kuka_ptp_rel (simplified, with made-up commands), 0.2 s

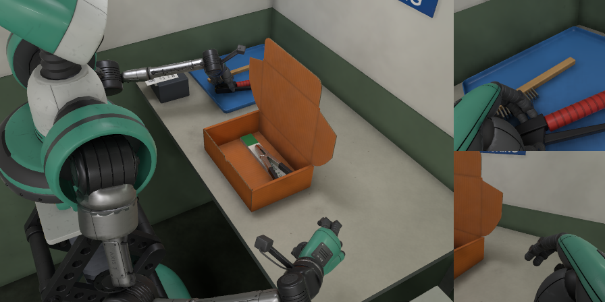R joints -10 19 44 110 87 -78 -27, 389 -377 141, 29 61 -74, 90 9 42, 66, tips 15 6 124, 24 87 126, 6 88 125, -10 40 66, -22 39 60. L joints 30 34 -27 83 0 -80 106, 591 373 28, 39 -8 -92, -20 -98 -1, 32, tips 15 -22 124, 24 -70 125, 6 -69 125, -10 -40 61, -21 -39 55. Torso joints 329. Base. Camera -45 -823 957, 34 65 -68, 88 -47 -1

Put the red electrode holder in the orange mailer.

R: GRIP(66.5)
L: PTP_REL {A1 0.06, A2 0.06, A3 0.07, A4 0.22, A5 0.08, A6 -0.23, A7 -0.11}
L: GRIP(16.8)
L: SET_ring({ring_x 0.1, ring_y 0.0, ring_z -2.2})
L: SET_little({little_x -0.6, little_y -0.1, little_z -1.6})
